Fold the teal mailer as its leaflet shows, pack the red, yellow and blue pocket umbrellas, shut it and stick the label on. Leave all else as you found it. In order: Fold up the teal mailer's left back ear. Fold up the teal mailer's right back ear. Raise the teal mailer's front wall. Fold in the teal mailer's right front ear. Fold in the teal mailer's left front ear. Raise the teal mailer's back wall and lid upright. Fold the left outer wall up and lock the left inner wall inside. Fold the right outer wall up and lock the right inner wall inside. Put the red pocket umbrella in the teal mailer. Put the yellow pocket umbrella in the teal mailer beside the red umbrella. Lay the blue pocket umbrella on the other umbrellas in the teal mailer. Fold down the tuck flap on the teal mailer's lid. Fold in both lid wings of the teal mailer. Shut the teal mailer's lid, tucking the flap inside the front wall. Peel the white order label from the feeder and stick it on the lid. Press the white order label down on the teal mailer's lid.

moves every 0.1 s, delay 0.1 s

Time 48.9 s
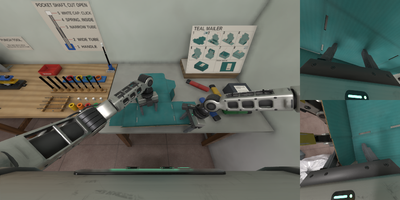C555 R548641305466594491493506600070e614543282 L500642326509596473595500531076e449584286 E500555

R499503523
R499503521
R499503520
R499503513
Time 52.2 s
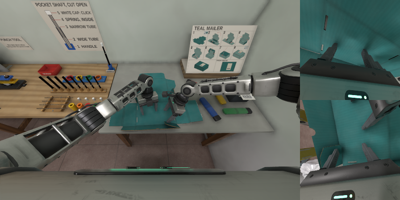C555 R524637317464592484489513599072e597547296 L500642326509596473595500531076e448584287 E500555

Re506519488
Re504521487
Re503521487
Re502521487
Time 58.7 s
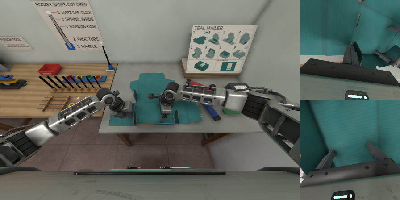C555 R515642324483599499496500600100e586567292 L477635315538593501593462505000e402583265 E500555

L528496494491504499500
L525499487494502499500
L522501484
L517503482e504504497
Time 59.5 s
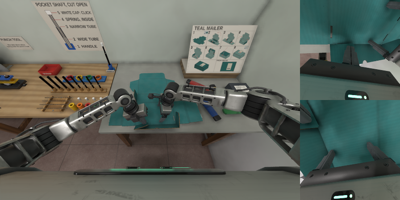C555 R515642324483599499496500600100e586567292 L493635306538592489592462505000e413587271 E500555

hold
hold
hold
L500501502
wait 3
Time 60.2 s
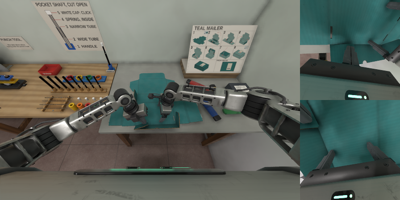C555 R515642324483599499496500600100e586567292 L493635306538592488592462505000e413587271 E500555

L493479506
R500508499 L487459511
R500503498 L489464510
R497497496500500500510 L494479507500500501540
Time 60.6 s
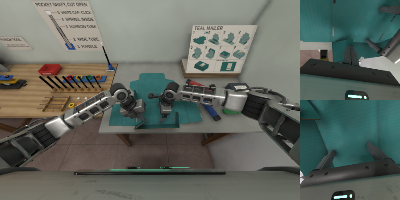C555 R515642324483599499496500600100e586567292 L490626308538592489592462505000e411584273 E500555

R488496496 L488491511500500505540
R481497498 L480498517501500509536
R486500495 L478501524502500513500
R495501490 L481501530502500516500
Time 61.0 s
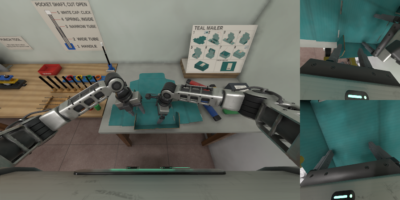C555 R511641323483599499496500600110e583568293 L484620313532594489595469505050e410580277 E500555

R500501488 L488499533502500517500
R501501488 L492499533502499516500
R501501484 L495499528502499512500
R501501478 L498499520502500508500
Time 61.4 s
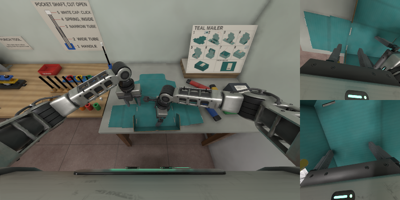C555 R510641318483599499496500600110e584569292 L478620327508599492600492505050e417575287 E500555

R501501473 L500500510
R501501471 L500500503500500501500
R501501472
R501501475
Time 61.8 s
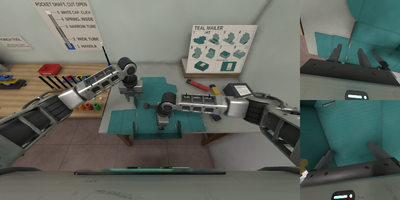C555 R510641307483599499496500600110e588570289 L478620333500600493600500504050e422573291 E500555

R501501481
R501501488500500500492
R500501496
R500501502
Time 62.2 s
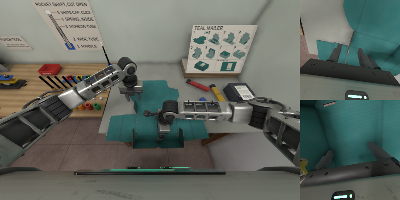C555 R511641298483599499496500600105e590572286 L478620333501600493600500504050e422573291 E500555

R499500503
hold
hold
hold
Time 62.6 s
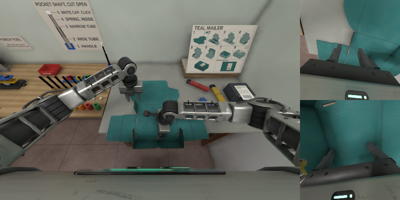C555 R511641299483599499496500600102e589572286 L478620333501600493600500504050e422573291 E500555

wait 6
R501507499500501500500e501500500 L504512499500501500496
R502513499500502500500 L506523499500502500500
R502511499500502500500 L504527500500502500496
L501525501500501500496
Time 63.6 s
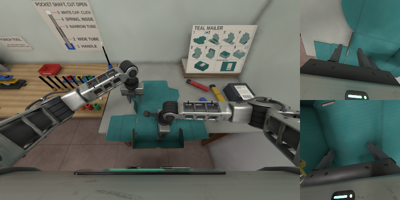C555 R510642299483598500496500600102e589572287 L479625333500600493600500503046e423574291 E500555

L500517501500500500496
L500510500500500500496
L500504501500500500496
L500501501500500500496
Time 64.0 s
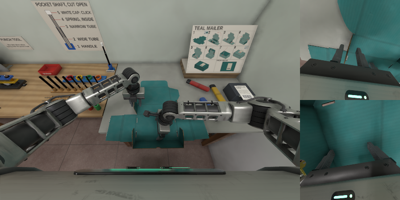C555 R511642299483598499496500600102e589572287 L479633333500600493600500502038e424577289 E500555

L500500501500500500496
L500500501500500500496
L500500501500500500496
L500500501500500500496
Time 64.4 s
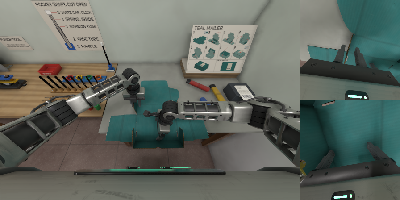C555 R511642299483598499496500600102e589572287 L479633333500600493600500502030e425577289 E500555

L500500500500500500496
L500500500500500500496
L500500501500500500496
L500500501500500500496
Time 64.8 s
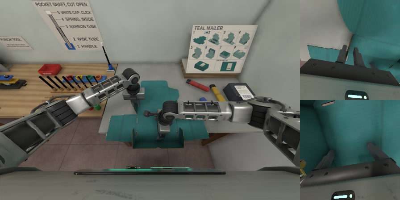C555 R511642299483598499496500600102e589572287 L479633333500600494600500502022e424577289 E500555

L500500501500500500496
L500501501500500500496
L500501501500500500496
L500500500500500500496
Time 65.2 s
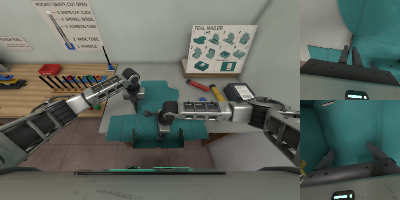C555 R511642299483598499496500600102e589572287 L479633333500600494600500502014e424577289 E500555

L500500500500500500497
L500501500500500500497
L500501501
L500500501499500500497
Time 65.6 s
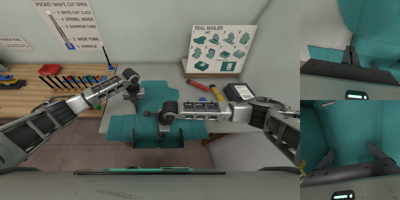C555 R511642299483598499496500600102e589572287 L479633333500600494600500502005e424577289 E500555

L500500501
hold
hold
L499500500501500500500
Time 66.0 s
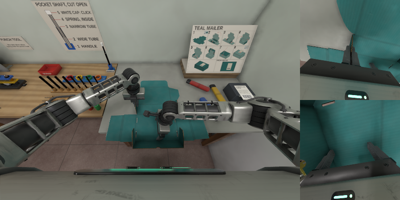C555 R511642299483598500496500600102e589572287 L479633333501600493600499502002e424577289 E500555

L500496496504500501505
L501493491508499501500
L501491484511500501500
L501490478514500500500
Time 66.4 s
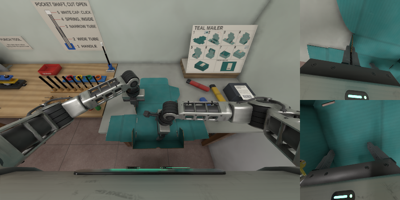C555 R510642299483598500496499600102e589572287 L479631330500600504600500503003e422578287 E500555

L502493473516500500505e480504483
L504496470516501500500
L504502468516502500500
L504507469516502500500
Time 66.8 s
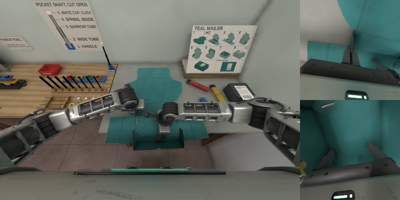C555 R510642298482598500496499600101e590572287 L479629321498595532600500504003e413580280 E500555

L504513471515502500500
L504516474514502500500
L503516480510502500500
L503514486506502500500
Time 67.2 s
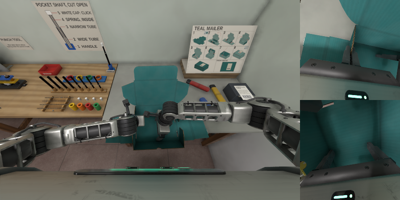C555 R510642299482598499496500600101e589572287 L480633311498583555600500504003e410585270 E500555

L503510491502502500500
hold
hold
hold
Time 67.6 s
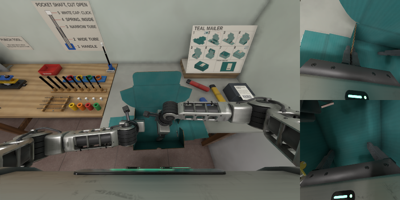C555 R510642299482598499496500600101e589572287 L480635309498580560600500503003e409587267 E500555

R504500501
R505488501
R506470500500501502500
R511457498500500503508
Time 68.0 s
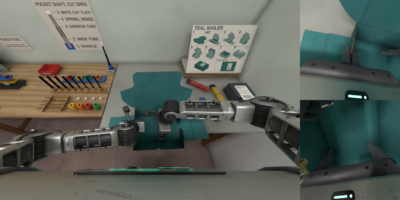C555 R512638298483598499497500600102e590571287 L480635309498581559600500503003e409587266 E500555

R518456498500500503500
R526463498500499503500
R536476500500499503500
R544488502500499503500
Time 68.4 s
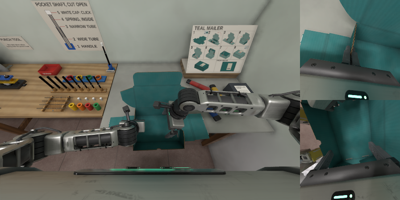C555 R521621298478598500496500600110e602562285 L480635309499581559600500503003e409587267 E500555

R548495502500499503500
R545498502499499502500
R528505502499499501500
R509512503
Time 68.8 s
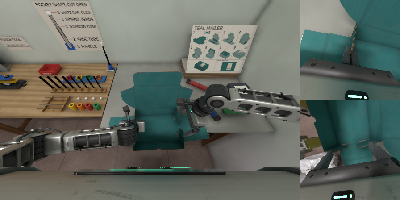C555 R541618299474597499495500600110e618552270 L480635309499581559600500503003e409587267 E500555

R500512507
R499508510500500500492
R499508508
R498509503501500500483
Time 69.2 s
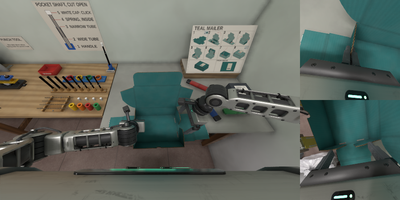C555 R541622302474596498495500600102e618552270 L480635309499581559600500502003e409587267 E500555

R497510500
R495511498500500499490
R493512497
R493511497500500499497
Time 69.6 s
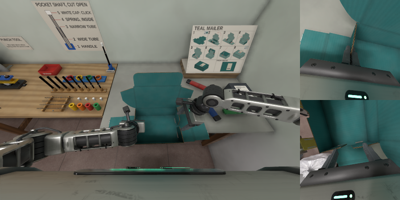C555 R539624303473596499494500600077e617554271 L480635309499581559600500502003e409587267 E500555

R494512498
R494512498e494505507
R496512498
R498512498497500498510
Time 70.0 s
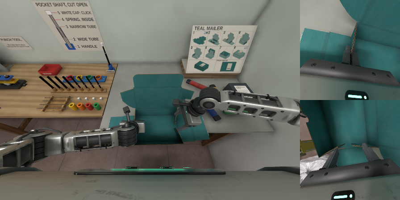C555 R536624303473596502494497600073e615555273 L480636308499581559600500502003e409587267 E500555

R500511497
R502511497
hold
hold
hold
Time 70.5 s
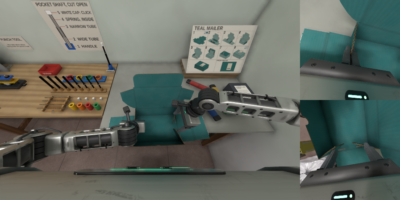C555 R535625303473596503494496600083e615555274 L480635308499581559600500502003e410587267 E500555

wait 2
R503503497495501498500
R505497497495501496497
R509493494497501494500
R512490491499501492495
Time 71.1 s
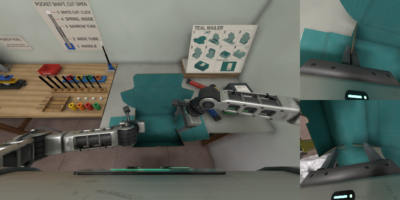C555 R537623301476597500494499600080e615555274 L480635308499581558600500502003e409587266 E500555

R513489488499500490500
R511490486500500491500
R505494488500500494500
R502499491500500496500
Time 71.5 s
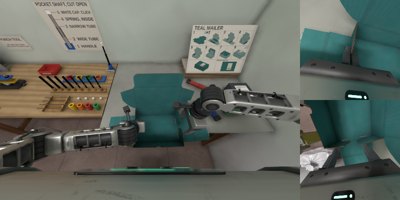C555 R542619296489599500495499600076e615553274 L480635308499581558600500502003e409587267 E500555

hold
hold
R499500500
hold
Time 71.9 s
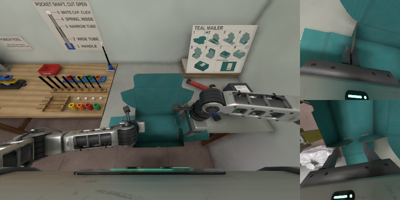C555 R542619294491600500495499600076e615553274 L480635308499581558600500502003e409587267 E500555

R500501500
R499503500500501499500
R498506500500502498500
R498506500
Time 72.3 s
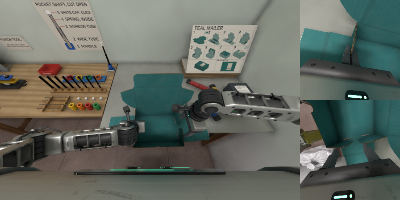C555 R541620294492600500496499600076e614554275 L480635308499581558600500502003e409587267 E500555

R500506501
R500504505500501500500
R500503509
R500503511
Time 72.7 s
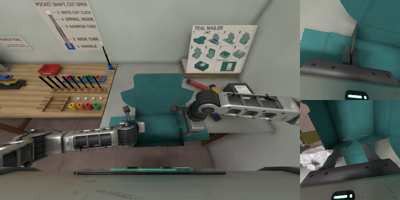C555 R541622296493600500497500600076e613555276 L480635308499581558600500502003e409587267 E500555

R500504510
R499504510
R500505509
R500505505 L500501500502500500500
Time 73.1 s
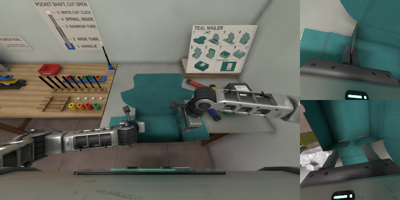C555 R541623300493600500497500600076e612555277 L480635308499581558600500502003e409587267 E500555

R500504501500500500492 L500501499503500500500
R499504499 L500502499504500500500
R499505499500500500490 L501502499504500500500
R500506499 L501502499504500500500
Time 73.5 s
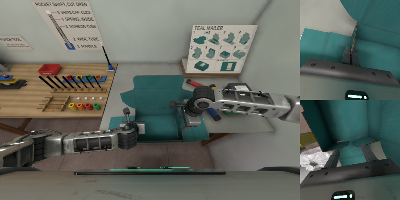C555 R541624301493600500497500600061e612556278 L480636308499579562600500502003e409587266 E500555

R500506499 L500503500504500500500
hold
L500503499
L500503499502500500500
hold
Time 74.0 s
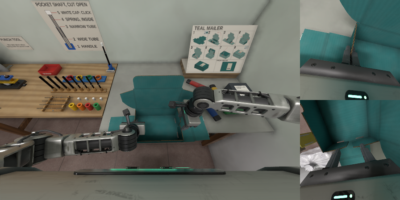C555 R541624301493600501497499600061e611556278 L480636308499577564600500502003e409588265 E500555

hold
R498507498499500499500 L500503499501500500490
R495508498499500498504
R492509497
R492509497 L501503499501500500514
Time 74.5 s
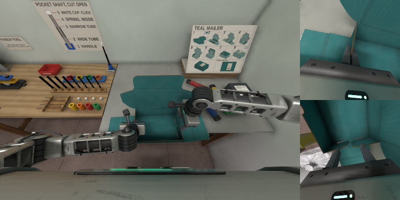C555 R539624301494600501497499600061e610557279 L480636308499577564600500502002e409588265 E500555

R493510497499500499500
R494510496 L500498498499500499500
R497509497 L500482487486500493500e490498491
L501463476472501486500e488500481
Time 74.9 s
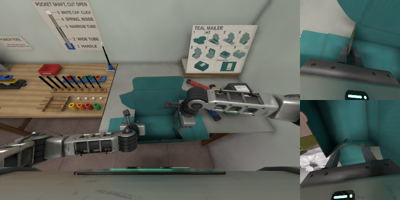C555 R536625301494600501497499600064e607558281 L480636307499577563600499502016e409588265 E500555

R501508498 L491466478476501487500e482496480
L476482489489500493500e472486483
L463495494494498494500
L456500493493495490500
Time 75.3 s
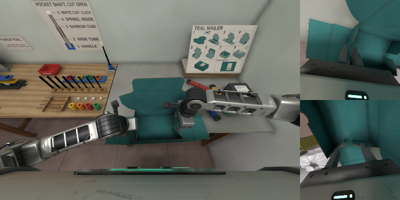C555 R535625301494600501497499600064e607559281 L475624299513592538599484504016e400585257 E500555

L454506488491492487500
L456512483489491485500
L457519478488491483500
L458524474487490481500
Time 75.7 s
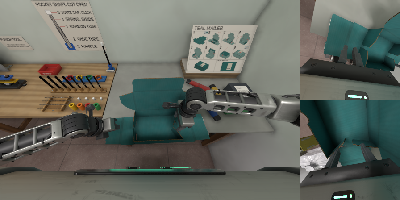C555 R535625301494600501497499600064e607559281 L456626293527592527593468517016e379563244 E500555

L463523478489491483500
L472519484492493486500
L478518487493494489500
L482523489493494490500
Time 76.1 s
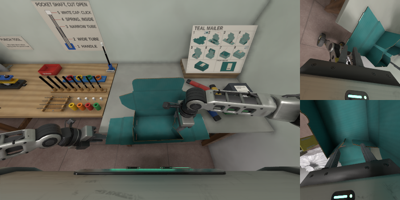C555 R535625301494600501497499600064e607559281 L440636284547587517579450535016e372542238 E500555

L487530491493494490500
L495534495494495492500
L502533498496497494500
L511522500498499496500
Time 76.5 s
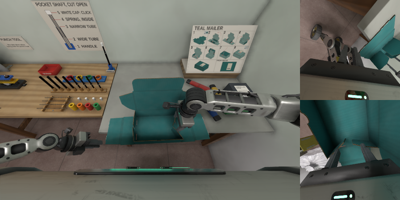C555 R535625301494600501497499600064e607559281 L434648280557581514568444547016e373548237 E500555

L518508501
L518501501
L515499501
L509499501
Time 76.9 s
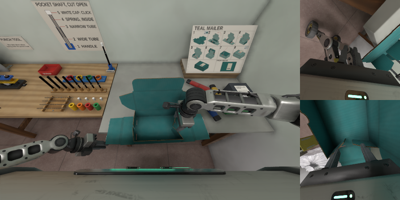C555 R535625301494600501497499600064e607559281 L440654280560579513566442549016e376556237 E500555

hold
hold
L501490497499499500500
L502479494
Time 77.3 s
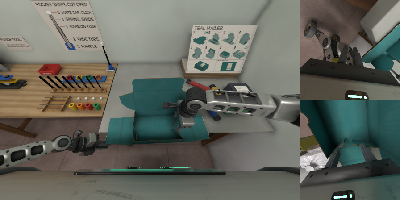C555 R535625301494600501497499600064e607559281 L442654280560579513566442549016e376557238 E500555

L504471496500502501500
L507466501502506501500
L513459505503509501500
L518456506504512501506
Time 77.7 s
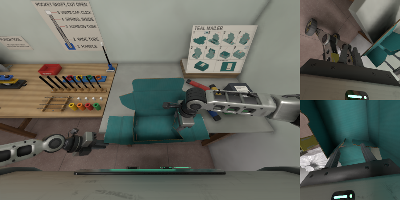C555 R535625301494600501497499600064e607559281 L444642278559580511568443546016e373547238 E500555

L524457505504514500500
L529461504504515500514
L531469505503515500500
L532478505501516499514
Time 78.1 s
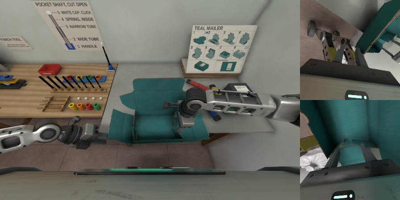C555 R535625301494600501498499600064e607559281 L453623280560580504576442528034e372542240 E500555

L532485506500515498500e511532519
L533489506499514498510
L533495504497513499500
L531501502494511499507
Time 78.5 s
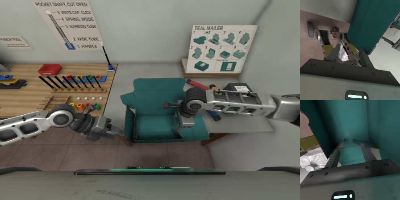C555 R535625301494600501498499600064e607559281 L467616283561579491580440509058e376556248 E500555

L524505500491509501500
L518507499490508503500
L517510499489507506500
L518514499490506508500
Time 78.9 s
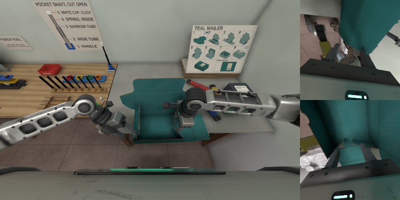C555 R535625301494600501497499600064e607559281 L478617283557578473581442504065e387569259 E500555

L520520500494503508500
L519525501498501509497
L512523502501499516500
L504520503503498523495
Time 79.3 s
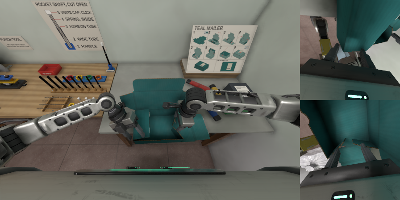C555 R535625301494600501497499600064e607559281 L486625283545580461588453504062e399578268 E500555

L499519504506498525500
L498519504508498523490
L495516504508498519500
L495514504507499515490
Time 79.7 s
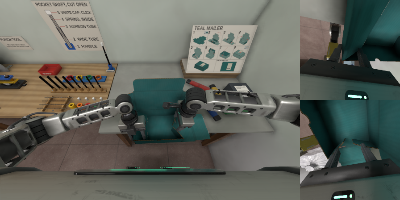C555 R535625301494600501497499600064e607559281 L486632284515594469599486505047e410581277 E500555

L492511503505499511489
L492508503504500508490
L492504502503500504484
L492502501503500502490
